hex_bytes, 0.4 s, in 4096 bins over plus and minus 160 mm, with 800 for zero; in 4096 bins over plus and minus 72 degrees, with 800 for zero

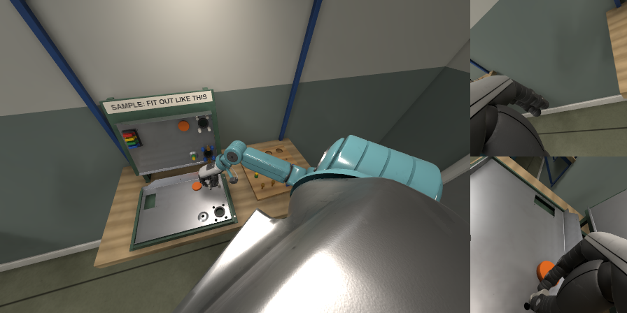R -111 575 384, -4 100 1, -100 -4 7, 0, tips 16 38 124, 17 59 125, 7 45 62. L -447 379 -98, 0 100 0, 76 0 -65, 96, tips 15 12 123, 21 -106 124, 4 -106 125. Base. Head -50 46. Camera 633, 0 72 69, 100 0 0

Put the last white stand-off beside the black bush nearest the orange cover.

7F17F8847800800800FFC800800800800800800800800800800800800800800800000800800800800800800800800800800800800800800
